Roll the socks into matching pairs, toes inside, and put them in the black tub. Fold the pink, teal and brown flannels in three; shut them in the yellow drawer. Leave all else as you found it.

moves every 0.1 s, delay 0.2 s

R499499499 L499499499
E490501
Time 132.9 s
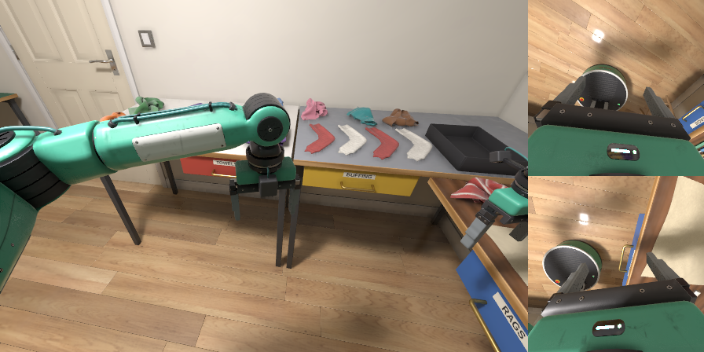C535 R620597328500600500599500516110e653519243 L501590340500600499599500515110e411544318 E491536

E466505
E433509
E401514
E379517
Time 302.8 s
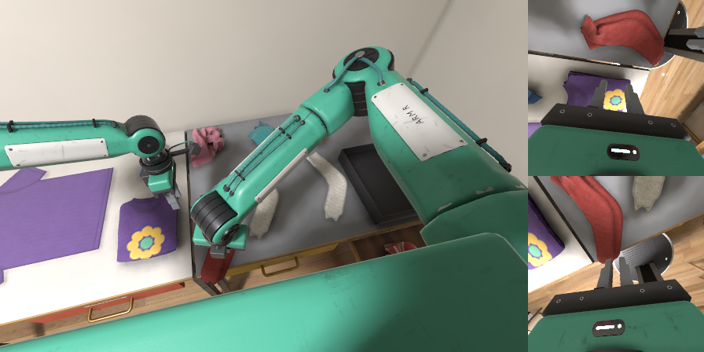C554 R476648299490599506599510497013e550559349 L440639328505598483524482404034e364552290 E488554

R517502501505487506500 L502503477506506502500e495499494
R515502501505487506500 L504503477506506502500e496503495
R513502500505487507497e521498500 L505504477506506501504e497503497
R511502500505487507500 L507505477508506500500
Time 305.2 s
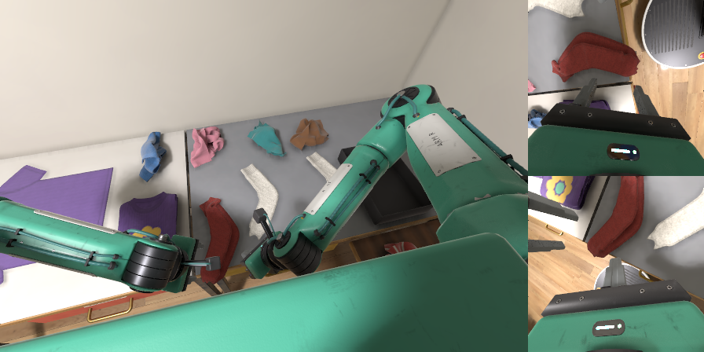C554 R488655296447582521563522575000e579577345 L457656292508596527480528406070e366571290 E488554

R497504493506493503500e513522490 L504512492509502498505e496528486
R497504493506493503500e509517492 L503511490511500497500e490537474
R497504493506494503500e507515492 L502510489512499496500e489538469
R497505493506494503500e506514493 L502509490512499496500e490536467
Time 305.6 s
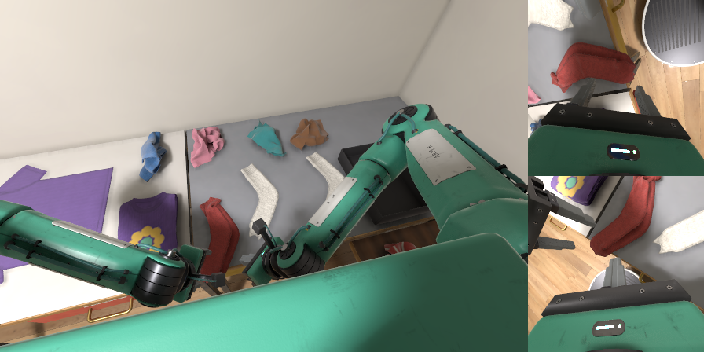C554 R486657294441577523554517582000e583586341 L459661290510594532472534410075e368579290 E488554

R497505494507493503500e507514492 L502509492511500497505e491532466
R497504494507493503500e506512493 L502509494511500497500e493525471
R497504493506493503500e508514491 L502509495512500496500e494521472
R498504493506493502500e511515489 L501508497513500496500e493520468
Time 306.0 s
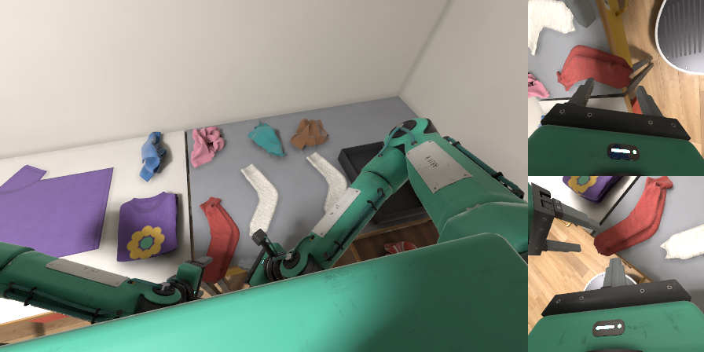C554 R485659291435572524545511589000e586592339 L461666286515587547474550417080e365595276 E488554

R498504494506494503500e509513490 L501508499515500496500e494518469
R497504493506494503500e509512490 L501507500515500495500e496517470
R497505494506494503500e511514489 L501507500515500495500e496516469
R498503496504496502500e508509492 L502507500515500496500e499515474
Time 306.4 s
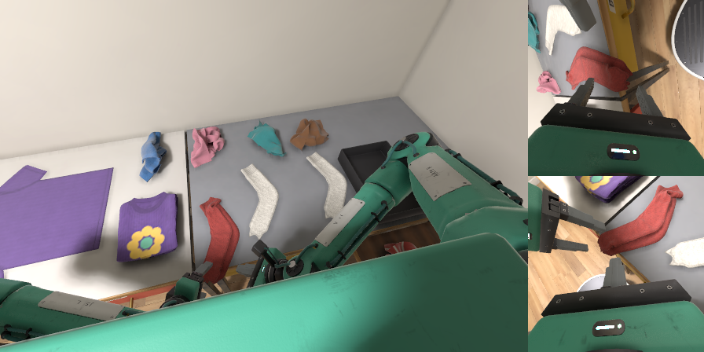C554 R484661289430567523535504593000e590599335 L461670285519575563478566428080e362604264 E488554

R500500498e504502497 L502507500515500496500e502512484
Re501499500 L503507502510500497500
L504507505
L505507510502500499500
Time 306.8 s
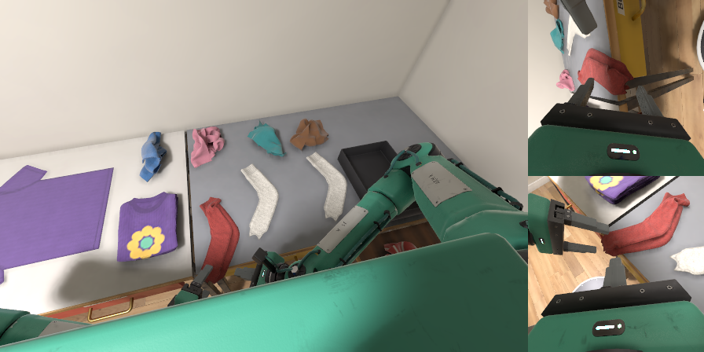C554 R483663287427564523530500595000e592603331 L462673285524558578483581444080e362610253 E488554

L505508513
L505508515502500500500
L505506516
L504504510
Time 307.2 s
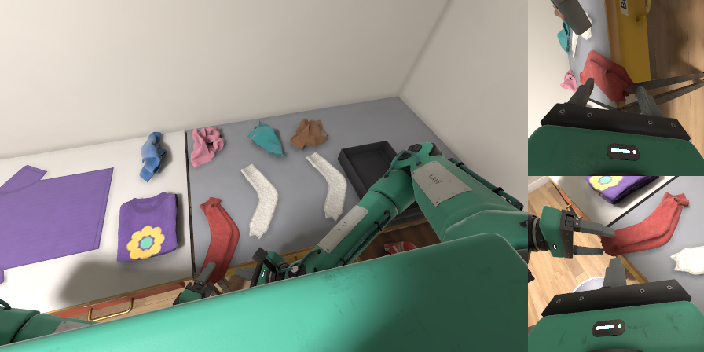C554 R483663287427564523530500595000e593603331 L463677289525554580484584448080e364613255 E488554

hold
hold
hold
hold
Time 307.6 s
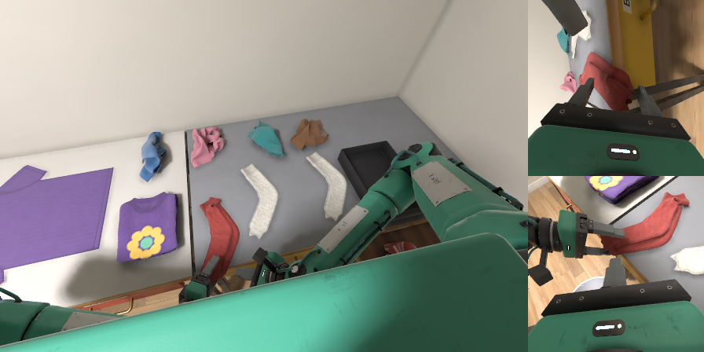C554 R483663287427564523530500595000e593603331 L465679294525553581484585449080e366614257 E488554

L500498499500500500493
L500496499500500500486
L500495499
L500495499501500500494
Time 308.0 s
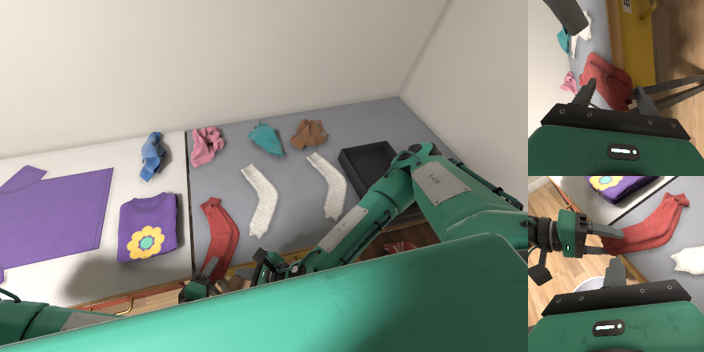C554 R483663287427564523530500595000e593603331 L465679294525553581484585449066e366614257 E488554

L500496498
L500496496501500499494
L500496493502500499500
L499494492502500500493
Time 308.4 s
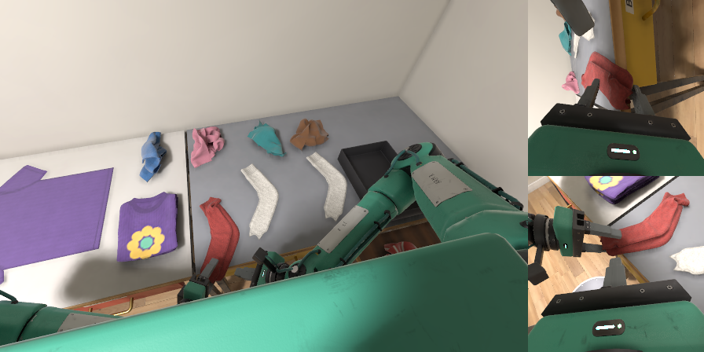C554 R483663287427564523530500595000e593603331 L464677293525553581484585450055e365613256 E488554

L498496491502500500500
L499497493502500500495
L499498495e499499501
L499498496500500500495
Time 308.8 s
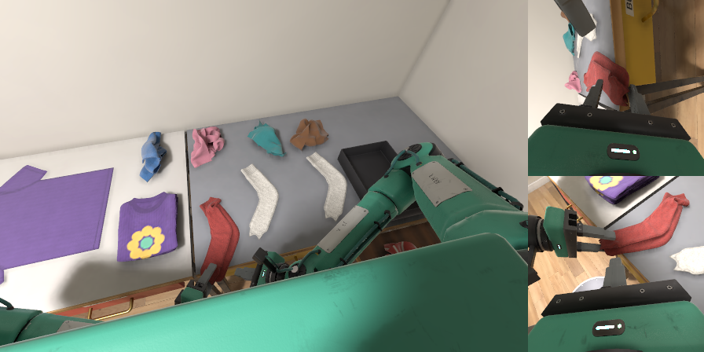C554 R483663287427564523530500595000e593603331 L464676291525550582485586452048e364613254 E488554

L500498497
L500497497
hold
hold
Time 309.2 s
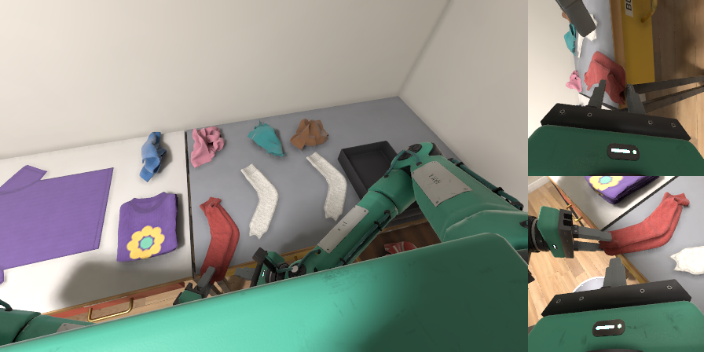C554 R483663287427564523530500595000e593602331 L463675289526550583485587452038e364613254 E488554

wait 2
L501500500499500500495
L501500500498500500500
L501500500498500501495
L500500500498500501500
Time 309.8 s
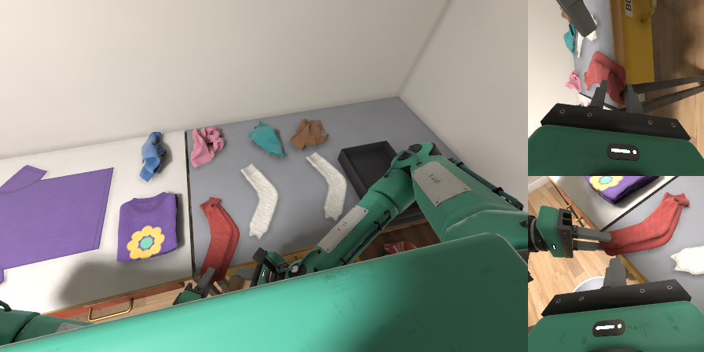C554 R483663287427564523530500595000e593602331 L463675289526551582485586451033e364613254 E488554

L500500499498500501495
L500501498498500501500
L500502497498500501495
L500502498498500500500
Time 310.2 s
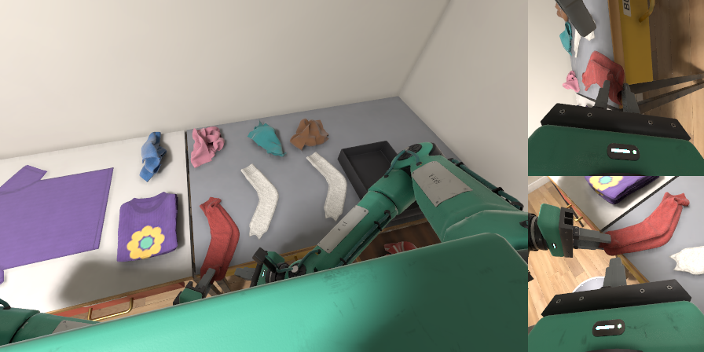C554 R483663287427564523530500595000e593602331 L463675289525554581484584449024e364612254 E488554

L500501498499500500495
hold
L500500499500500500496
hold
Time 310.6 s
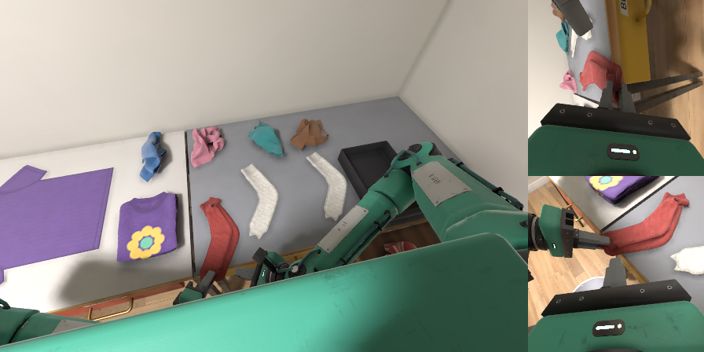C554 R483663287427564523530500595000e593602331 L463676288525556579484583447014e364612254 E488554

L501499499500500500497
L501499499
L501499499500500500497
hold
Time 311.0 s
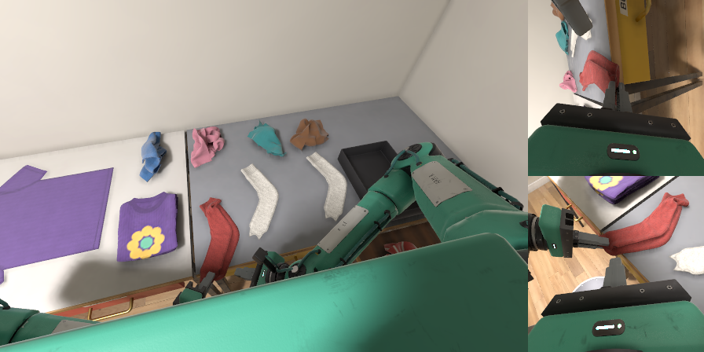C554 R483663287427564523530500595000e593602331 L463676288525556579484583447005e364612254 E488554

hold
L500498500494500502500
L500497500487500504505
L500496499484500505500e499489518
L501495499485500505500e501489520
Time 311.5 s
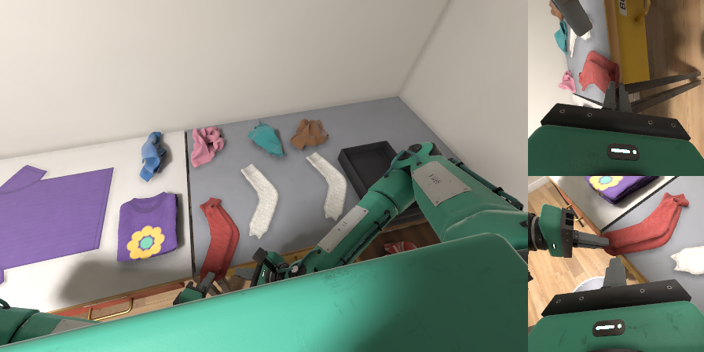C554 R483663287427564523530500595000e593603331 L463676289524558578483581444004e364612255 E488554

L501495500485500505500e502489520
L501496500485500505500e503489521
L501497499484500505500
L500496499484500505500
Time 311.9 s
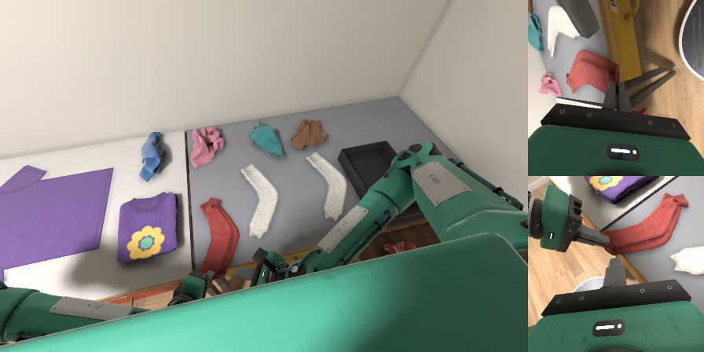C554 R483663287427564523530500595000e593602331 L463674288520574564478567429005e364607262 E488554

L500496499485500504500
L501497499485500504500
L500497499483500505500
L500496500482500506500
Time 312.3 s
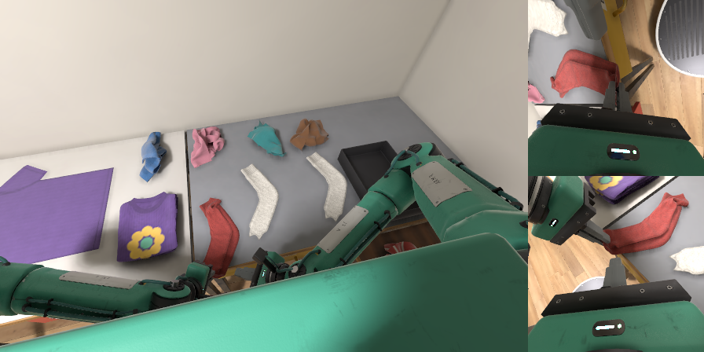C554 R483663287427564523530500595000e593603331 L463673289514589543474546415005e366603271 E488554

L501497500482500506500
L501497501482500506500e512486526
L501496501482500506500
L501496500481500505500
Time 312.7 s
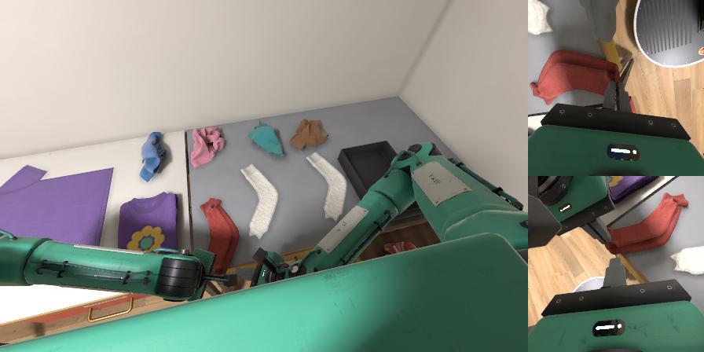C554 R483663287427564523530500595000e593603331 L463672289507597523471524407004e369598280 E488554

L501497500481500505500
L500498501482500506500
L501498501482500506500
R499500500 L501498502482500505500
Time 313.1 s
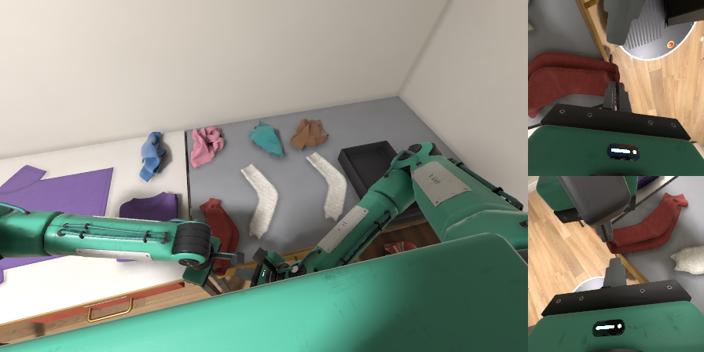C554 R483662287427564523530500595000e592603331 L463670290498600493470492405004e374593289 E488554

R497500500 L501499502482500505500
R496500500 L501499502483500505500
R496501501 L501500502483500506500
R495501501 L501500502483500506500
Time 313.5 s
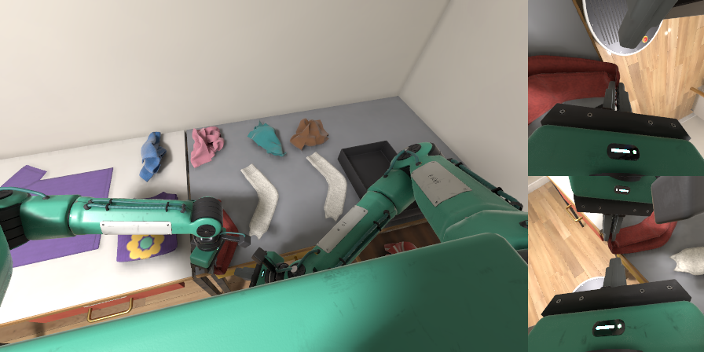C554 R482663287427564523530500595000e592603331 L463670291490594467472465411004e381593295 E488554

R494501501 L501500503483500505500
R493500502 L501500503484500505500
R493500502 L501501503484500505500
R493501502 L502502504483500505500e524507510
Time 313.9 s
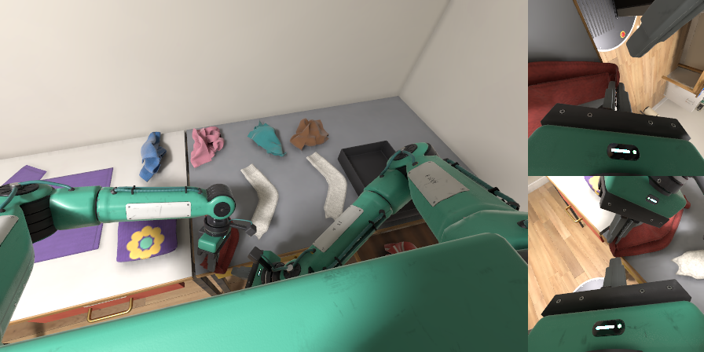C554 R480663288427564523530500595000e590603331 L464670293483581444476442423004e389595299 E488554

R493502502 L502502504483500505500e525507510
R493501502 L501502504485500505500e525504510
L500501502490500503500e517502507
R498499499
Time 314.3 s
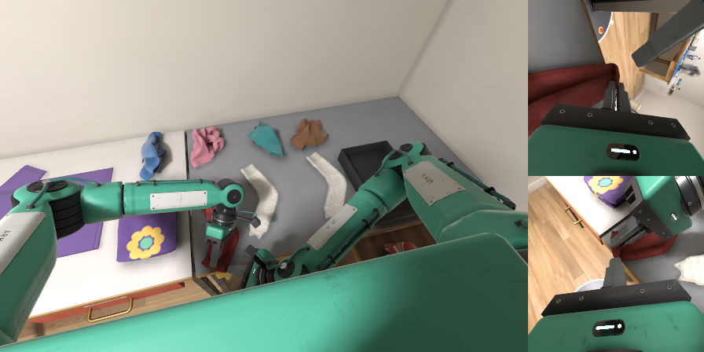C554 R477664289427564523530500595000e587604332 L465671295477563426481423440004e398598303 E488554

hold
hold
L500499499
hold
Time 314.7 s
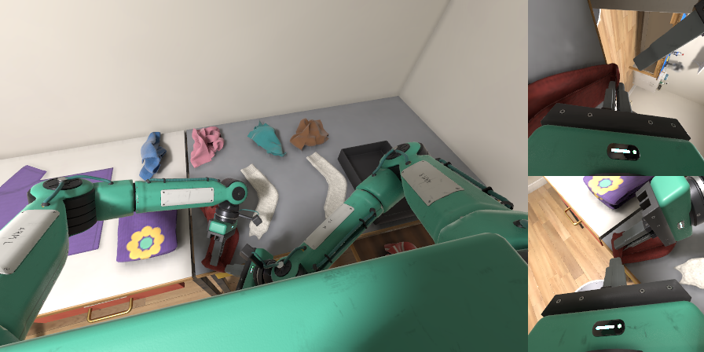C554 R476664290427564523530500595000e586604332 L465671295476556421483417447004e402599305 E488554

R500500500
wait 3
R495500502 L500501501
R490501505 L501502503499500501500e508496506
R488503506 L501503503498500501500e510493508
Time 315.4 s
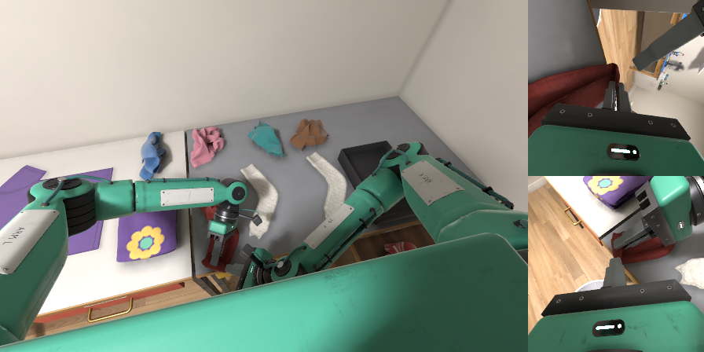C554 R476664290427564523530500595000e586604332 L465671295476556421483417447004e402599305 E488554

R490504506 L501502503e509494507
R493505505 L500501502499500500500
R495507503 L500500501499500500500
R496509502 L500500499
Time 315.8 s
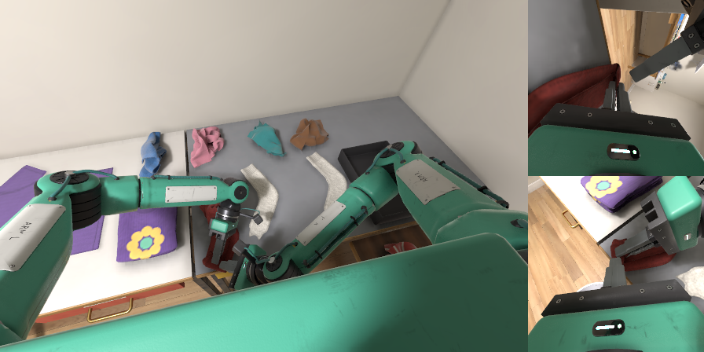C554 R471666293427564523530500595000e583604333 L465672297475554420484416448004e405597307 E488554

R497510503e496501500
R498512503
R498514502
R500511501
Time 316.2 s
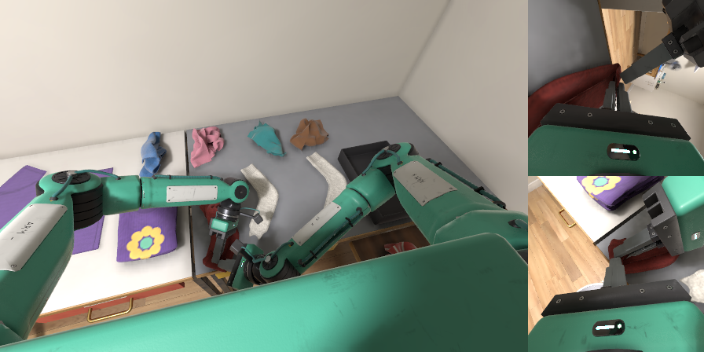C554 R469670294427564523530500595000e581605333 L465673297475554419484416449004e406597307 E488554

R501507501
hold
hold
L501496497500500499510
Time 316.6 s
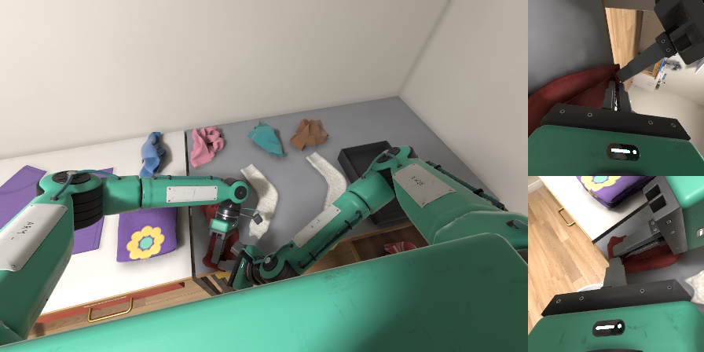C554 R469672294426563523529500596000e581606332 L465673298475554420485416448005e405597307 E488554

L501495497501500498509
L501493497502501498500
L500496498503500498503
L501494501505500498500
L502492505507500497500
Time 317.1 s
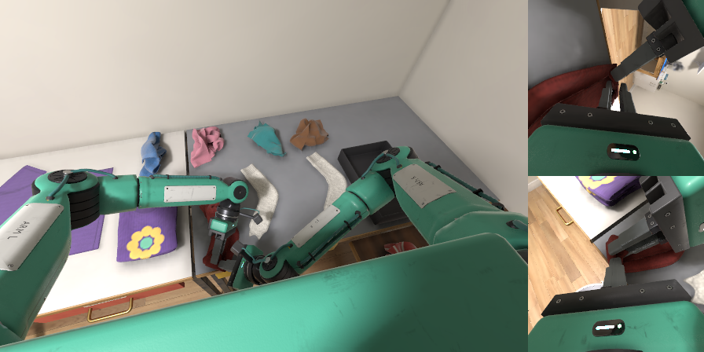C554 R469673295426564523530500595000e581607332 L465672297475556421484417446014e404596307 E488554

L504490509508500497500
L505489511508500497505
L503490510508500497500
L502492507509500497500
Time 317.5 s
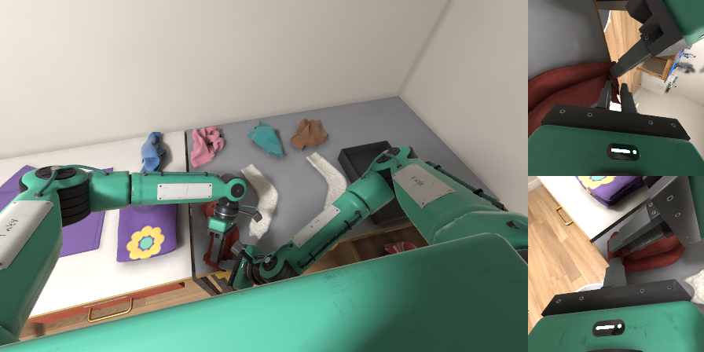C554 R469673295427564523530500595000e582606332 L465670299477564427481423439017e401593308 E488554

L500494502512500496500
L499494498515500495505e482485497
L498494496517500495500
L498494494517500495503
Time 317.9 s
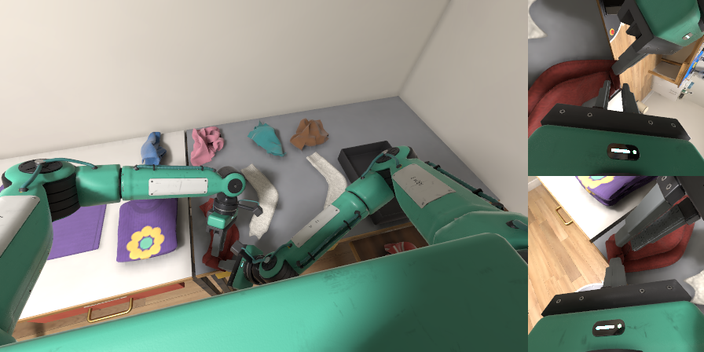C554 R469673295427564523530500595000e581606332 L466667302480575437477434428022e397588308 E488554

L498494493517500495500
L497495492517500495503
L497496492517500495500
L497497491516499495503
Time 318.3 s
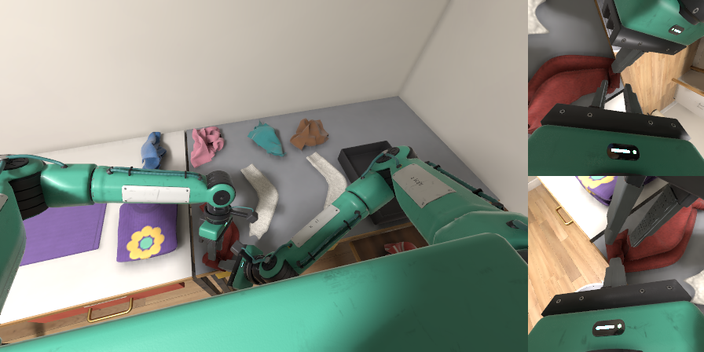C554 R469673295427564523530500595000e581606332 L466665301486588455474453416030e388582305 E488554

L498498491516500494500
L498498492517500494500
L498499492517500495500
L498501492518500495503
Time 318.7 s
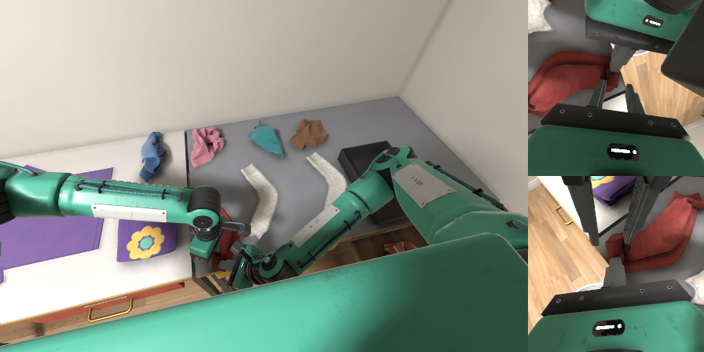C554 R469673295427564523530500595000e581606332 L464663297494598481471480406036e380580300 E488554

L498502492518500495500e487508485
L498503491518500494500e487509484
L498504492518500494500e487513481
L498504492518500495503
